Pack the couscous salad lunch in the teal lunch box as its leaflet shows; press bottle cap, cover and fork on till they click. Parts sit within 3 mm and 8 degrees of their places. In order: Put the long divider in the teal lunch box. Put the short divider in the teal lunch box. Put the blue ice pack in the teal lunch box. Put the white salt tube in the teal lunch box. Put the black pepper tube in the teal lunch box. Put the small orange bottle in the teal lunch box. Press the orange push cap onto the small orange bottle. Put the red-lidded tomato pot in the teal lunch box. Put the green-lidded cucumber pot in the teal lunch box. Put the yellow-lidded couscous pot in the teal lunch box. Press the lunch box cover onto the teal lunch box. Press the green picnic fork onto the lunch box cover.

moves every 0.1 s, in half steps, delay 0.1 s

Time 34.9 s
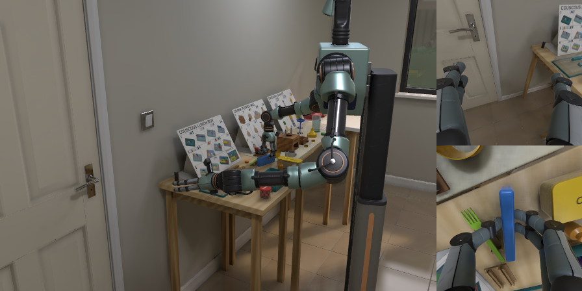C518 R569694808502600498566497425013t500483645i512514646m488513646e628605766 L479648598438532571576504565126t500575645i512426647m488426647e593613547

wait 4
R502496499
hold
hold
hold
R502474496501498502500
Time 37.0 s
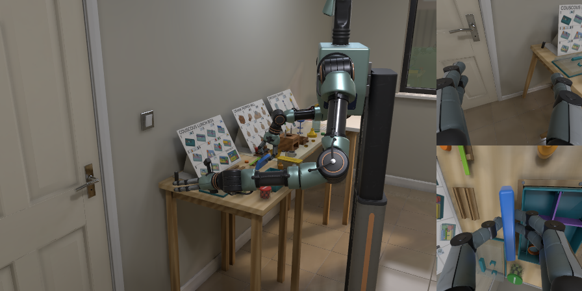C518 R560680757475596512585528455013t500483644i512513646m488513646e654611751 L479648598438532571576504565126t500575645i512426647m488426647e593613547

R466488407488504481500
R470492425485506471500
R479502446483506468500
R487510467485504471500
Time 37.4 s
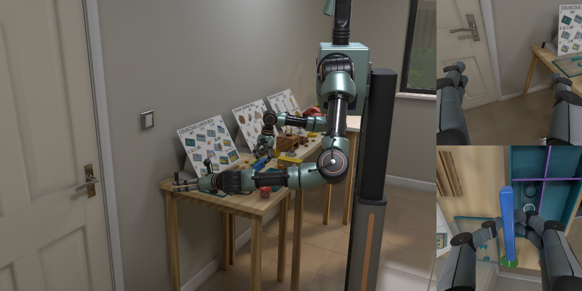C518 R553678738489599505586512450013t500483644i512513646m488513646e641625728 L478649598438532571576504565126t500575645i512426647m488426647e593614547

R496516485490502477500
R502510496
R503502500498500497500
hold
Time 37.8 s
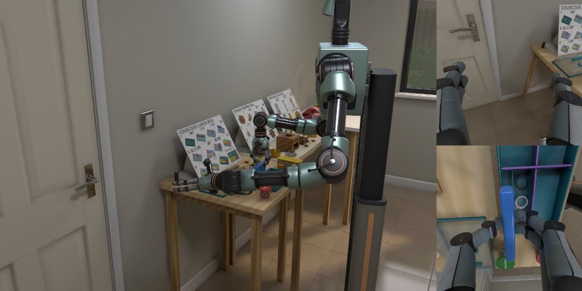C518 R552681735502600499586497449013t500483644i512513646m488513646e629627723 L478648598438532571576504565126t500575645i512426647m488426647e593613547

R503498500
hold
hold
R501500502
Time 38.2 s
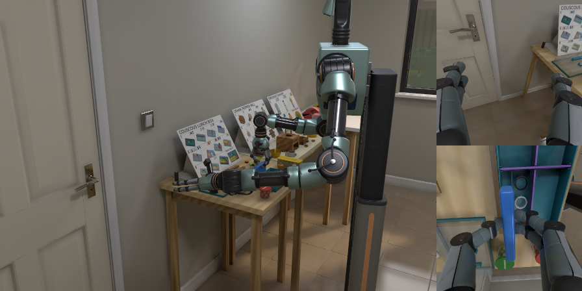C518 R552681735503600498586497449013t500483644i512513646m488513646e629627723 L479648598438532571576504565126t500575645i512426647m488426647e593613547

hold
hold
hold
R510494513
R517492525498502501500
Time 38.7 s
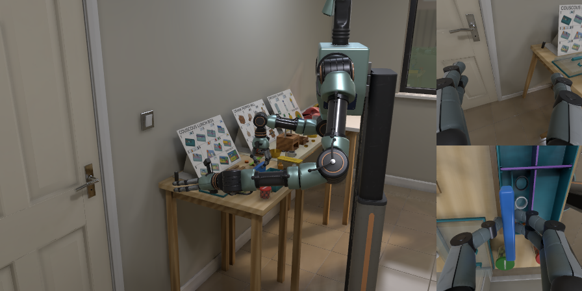C518 R552681735503600498586497449013t500483644i512513646m488513646e629627723 L479648598438532571576504565126t500575645i512426647m488426647e593613547

R517498525497502502500
R512506516
hold
hold
